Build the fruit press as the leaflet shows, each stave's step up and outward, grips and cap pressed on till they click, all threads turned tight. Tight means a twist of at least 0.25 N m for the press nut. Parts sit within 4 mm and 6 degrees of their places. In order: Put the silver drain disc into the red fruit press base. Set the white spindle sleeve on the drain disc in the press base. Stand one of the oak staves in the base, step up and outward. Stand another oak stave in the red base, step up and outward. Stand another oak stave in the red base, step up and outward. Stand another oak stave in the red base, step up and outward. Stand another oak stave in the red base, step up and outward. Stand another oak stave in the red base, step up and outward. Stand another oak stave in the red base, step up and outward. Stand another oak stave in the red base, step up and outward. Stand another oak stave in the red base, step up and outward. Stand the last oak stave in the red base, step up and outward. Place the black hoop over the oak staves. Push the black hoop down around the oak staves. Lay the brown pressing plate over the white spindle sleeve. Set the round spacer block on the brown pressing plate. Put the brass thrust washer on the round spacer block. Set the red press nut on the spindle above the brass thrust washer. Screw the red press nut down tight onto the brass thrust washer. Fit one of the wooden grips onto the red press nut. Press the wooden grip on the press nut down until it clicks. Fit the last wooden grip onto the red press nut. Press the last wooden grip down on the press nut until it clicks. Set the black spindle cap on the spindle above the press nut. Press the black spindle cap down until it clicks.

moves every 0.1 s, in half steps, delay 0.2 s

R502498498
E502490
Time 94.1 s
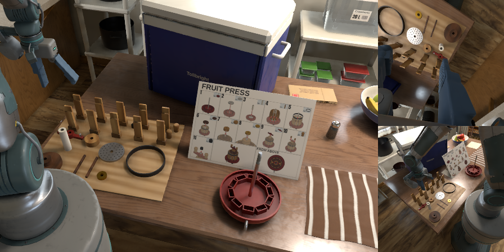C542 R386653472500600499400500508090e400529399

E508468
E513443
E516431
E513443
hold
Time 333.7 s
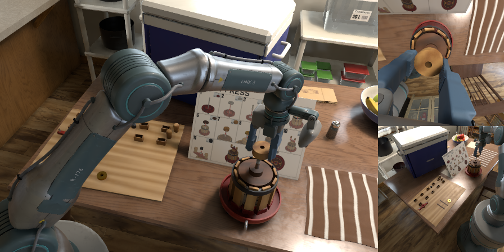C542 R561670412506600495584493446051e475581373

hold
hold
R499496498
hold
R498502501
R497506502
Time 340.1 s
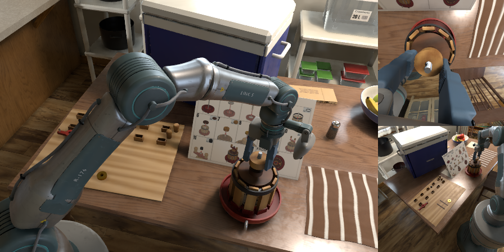C542 R560682412506600496584493446051e477584374

R498508494
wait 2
R498504494
R499502491
R500502493
R501502494
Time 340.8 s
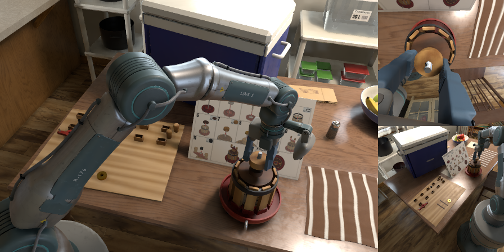C542 R560682412506600496584493446051e477583374

R501502497
R499502498
hold
R496502498
R495502496
R494502494
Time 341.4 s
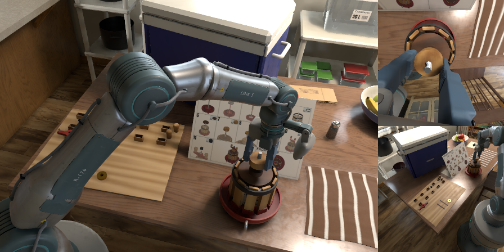C542 R560682412506600496584493446051e477584374

R496502493
R496502491
R497504492
R498508494
hold
hold
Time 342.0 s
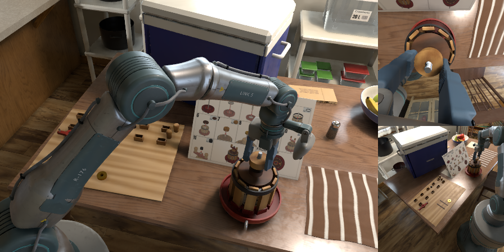C542 R560682412506600496584493446051e477583374

R501504497
R503502498
R501502502
R497502502
R493502500
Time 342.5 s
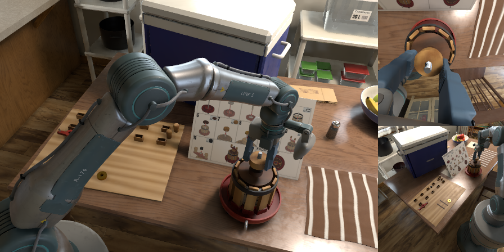C542 R560682412505600496584493446051e478584374

R491502497
R490500492
R492498488
R497498488
R499498488
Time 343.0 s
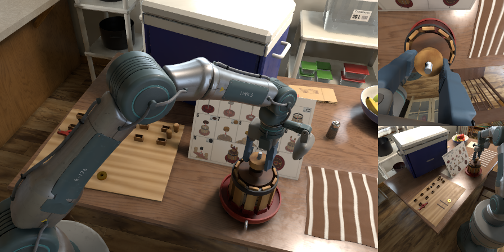C542 R560682412506600496583492445051e477583374

R503498491
R506498494
R501500494
R498504497
hold
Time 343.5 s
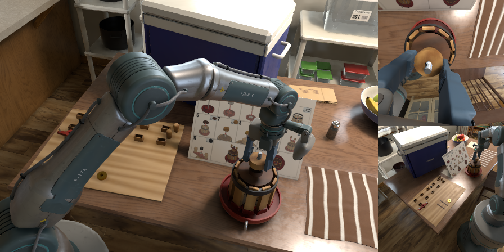C542 R560682412506600496584493446051e477584374

hold
R498498494
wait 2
R498506494
R498516494
R498520494
R498514494
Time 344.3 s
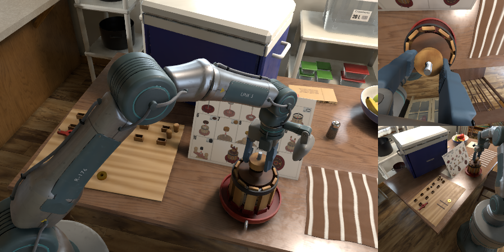C542 R560683412506600496584493446051e478584374

R498506494
R498504494
hold
hold
R498502494499500498517
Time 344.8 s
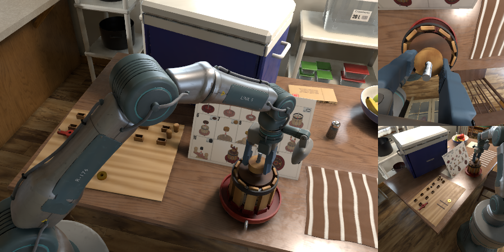C542 R560687412506600496584493446051e478585375

hold
hold
hold
R497492499
R499476498
R501452497
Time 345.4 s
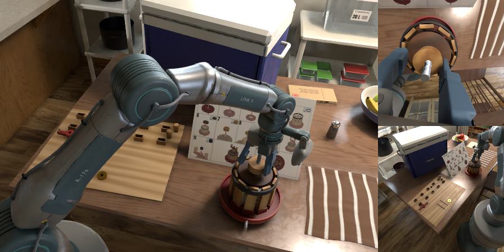C542 R560687412506600496584492446068e478585375

R501420497
R499400498500500500475
R493400500500498500500
R485416503500496500500
R462446508500488500500
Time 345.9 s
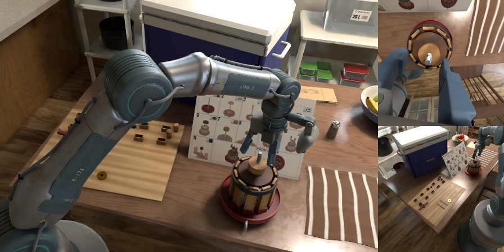C542 R561673412507600496584492446068e475581373

R436472515500482500500
R406500522501474502500
R386518526501468502500
R378532528500466500500
R378538528500466500500
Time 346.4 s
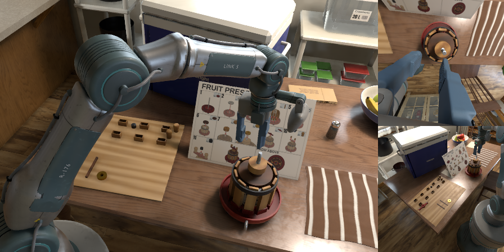C542 R548661415507600497590492457043e464572371

R379544528503464501500
R379548528502464501500
R379550528502466502500
R381550527502468500500
R381552526502468500500
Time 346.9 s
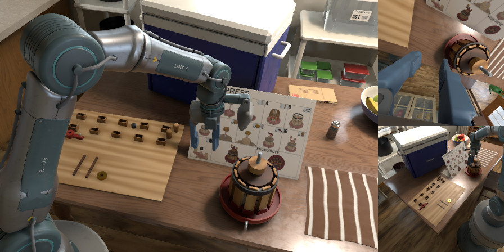C542 R517672422508600500599492488043e446563369

R382554527500466500500
R382556526500466500500
R382556526502466500500
R381556527502468500500
R384558527502468500500
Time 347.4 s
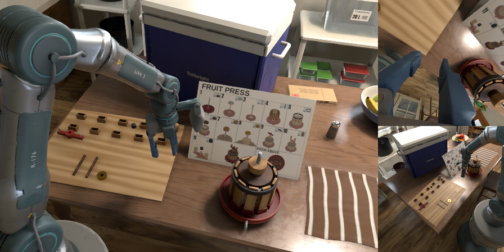C542 R486687430509600502598490518043e436561371

R385560527502468501500
R385560527503466499500
R383562527501466498500
R386560528501468498500
R396556525501472498500
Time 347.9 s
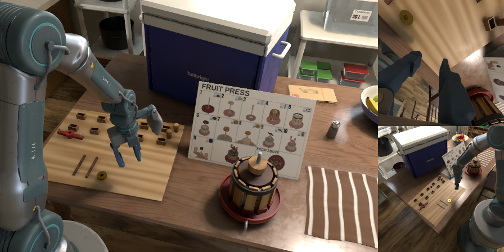C542 R456703436510599506588488547043e428562380

R410548521500476500500
R433536515502482501500
R458524509502488501500
R480510504501494501500
R493502502
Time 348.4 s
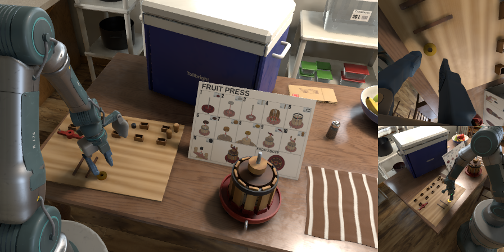C542 R431717442511599508574487566043e419568394

hold
hold
hold
hold
R501500499
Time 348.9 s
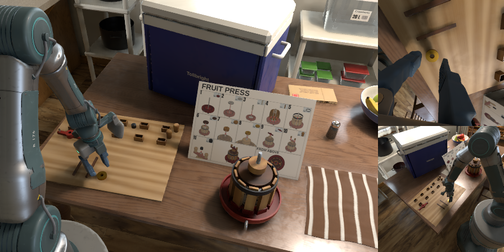C542 R429718443510599509572487568043e418569395

R503500500
hold
hold
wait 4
R498516496
R497534494
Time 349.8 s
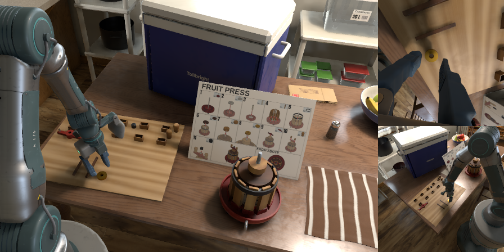C542 R429718443510599509572487568043e418569396

R497544497
R497542497500500500497
R498532496
R497520494
hold
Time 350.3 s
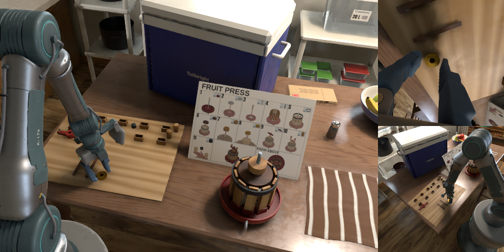C542 R429727443510599508572487568043e419574403

R499502499
R500502500500500500461
hold
hold
hold
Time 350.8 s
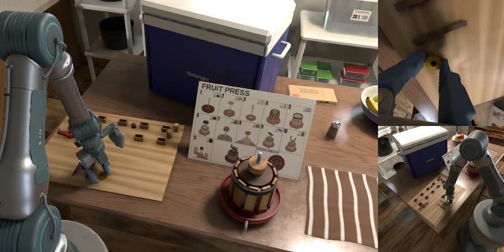C542 R428729442510599508572487568033e419576405

hold
hold
R507478501501502499500
R516454498501504499500
R541432489500512500500
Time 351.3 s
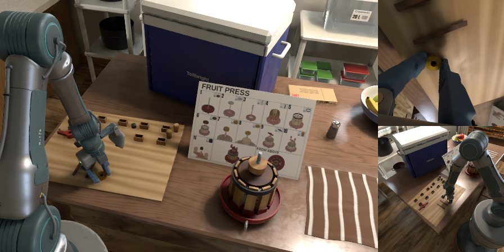C542 R428729442510599508572487568032e419576405

R566424481499520501500
R591422478499526502500
R603424477499528502500
R609428475499530502500
R612432474497532501500
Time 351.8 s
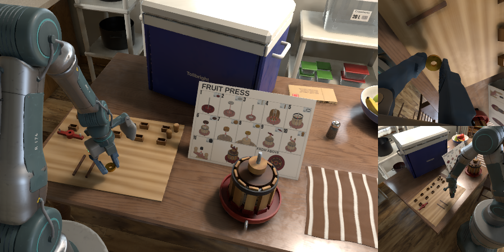C542 R441714440510599507580488558032e424566390

R614436473498534499500
R615438474498534499500
R615438472498534499500
R617440473497534497500
R618442472497534497500
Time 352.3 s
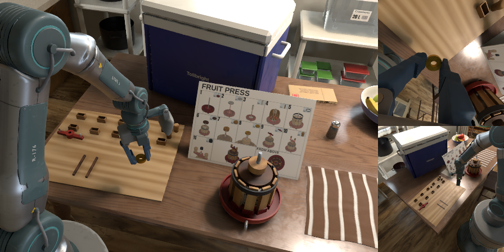C542 R470697434509600504594490533032e433561376

R618446472498534498500
R620448471498534498500
R619448470498536498500
R619448471498536496500
R619450471498536496500
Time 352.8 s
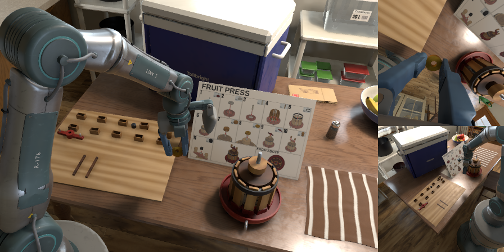C542 R501682427509600500600491503032e441562371

R620454471498536496500
R621458471497536496500
R621462471499534496500
R617466472499534496500
R603478473499530496500
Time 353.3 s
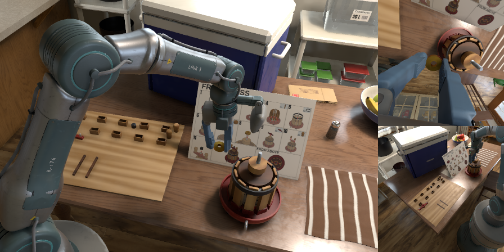C542 R532670420510599496595490471032e455568372

R585490479500524496500
R558506486500518496500
R535514489500512496500
R513510494
hold
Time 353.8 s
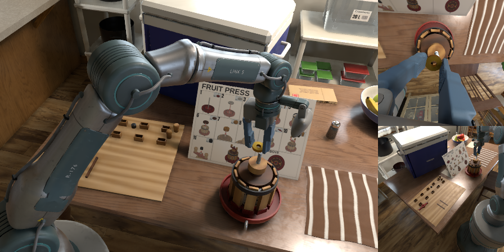C542 R558667415510599493585488449032e471578374

R497496499
hold
R499498498
hold
hold
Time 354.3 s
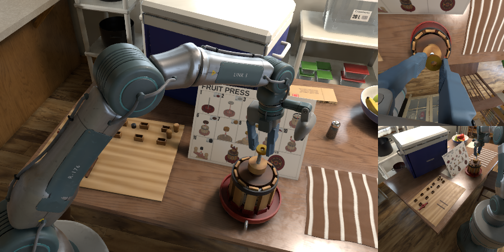C542 R560669414511599492584487447032e472579374

R495496496
hold
hold
hold
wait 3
R497504499
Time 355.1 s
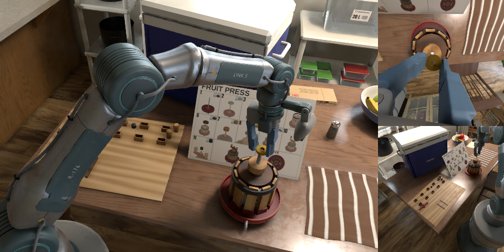C542 R559669414511599492584487447032e472579374

R494514499498500501500
R494518499
R497514499
R498506497
hold
hold
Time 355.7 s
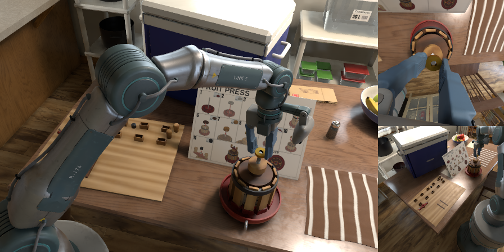C542 R559672414510599492584487447032e473580375

hold
R497518499
R497538499
R499544498
R499530498
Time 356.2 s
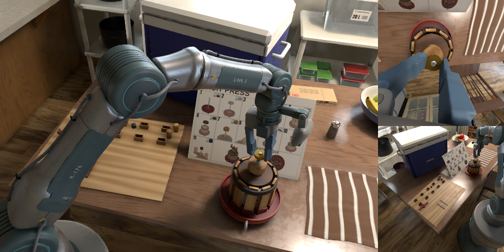C542 R559675414510599492584487447032e473580375

R496514498
hold
hold
hold
R499496498500500500511
hold
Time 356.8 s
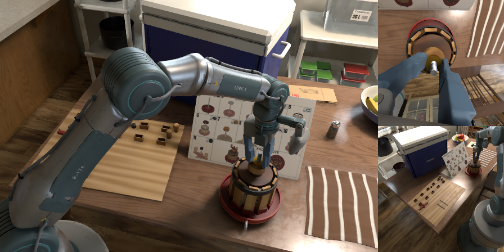C542 R559682414510599492584487447032e475582376

hold
hold
R498494497
R498476497
R501454497
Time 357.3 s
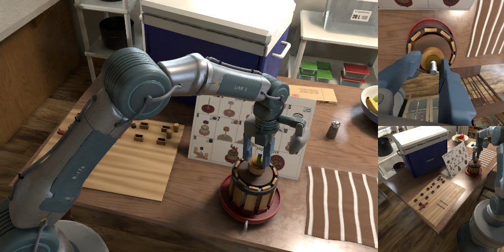C542 R559681414510599491584487447043e475582376

R499432498
R494420499500500500483
R482430505500496500500
R465452516501488502500
R437476528499480503500
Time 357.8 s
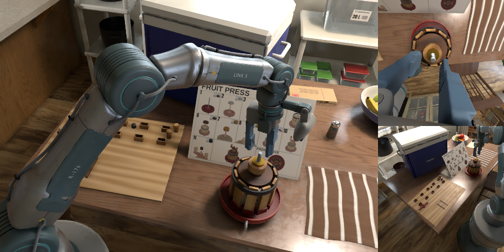C542 R559667414511599492584487447039e472579374

R414492539499474503500
R394506548500468504500
R385514552500466504500
R383520553500464504500
R383524553501464504500
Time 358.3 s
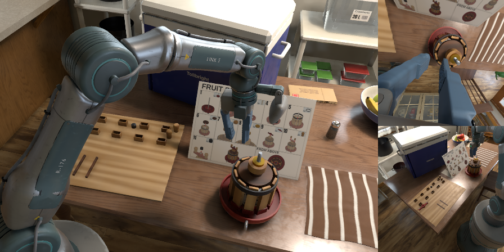C542 R539664424510599494594489467026e460571375

R383526552501464506500
R385526551501464504500
R385528551500464504500
R384530552502464504500
R385532552502464504500
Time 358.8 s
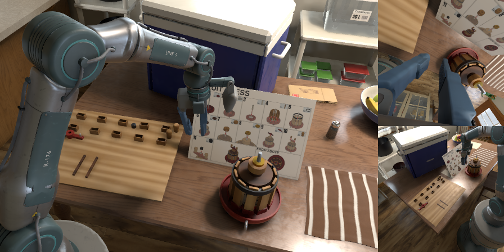C542 R509671438509600496600491500026e446566376

R385532552502466504500
R385532553501466504500
R384534552502464502500
R386536551503464503500
R385536552503464503500
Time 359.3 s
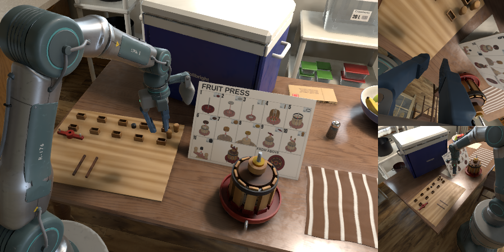C542 R479680451507600499595493531026e436564381

R387536553503466503500
R387536554502466501500
R387538551502464501500
R387538551503464502500
R388540551503466502500
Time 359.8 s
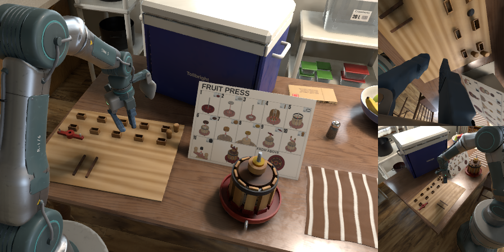C542 R449691465507600502580493560026e427567390

R389542553503466503500
R389544552503464503500
R390544553503464500500
R391546551503466500500
R394548550503468501500
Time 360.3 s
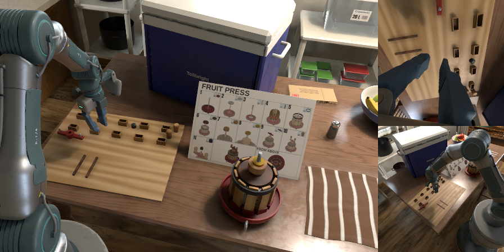C542 R420702478505600505557493582026e416573402

R406546544503470501500
R423542538504476500500
R448534526504482500500
R470526516503490501500
R486514507
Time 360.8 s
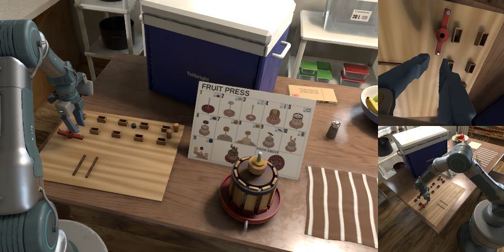C542 R396714490504600508533491594026e404584414

hold
R501498497501500502500
hold
hold
hold
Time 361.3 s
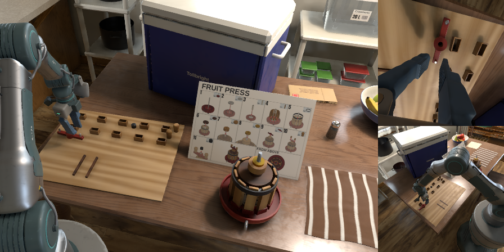C542 R393717491503600509530491595026e401587417

hold
R504496499
R506496500
hold
hold
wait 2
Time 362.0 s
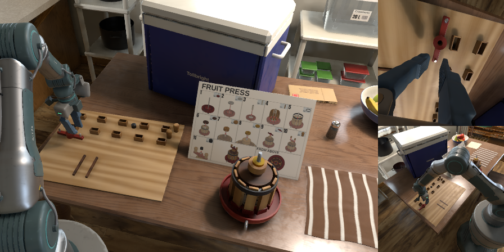C542 R393717492503600509530491595026e402587417

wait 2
R499518496502498499500
R499538496
R501550496
R501546497500500500497
R501536496
R500522494
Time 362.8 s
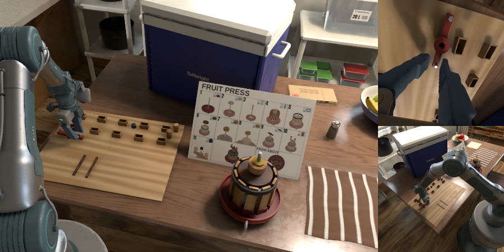C542 R393725491504600509529490595026e401591420

R501508496
hold
hold
R499500498500500500477
R499498498
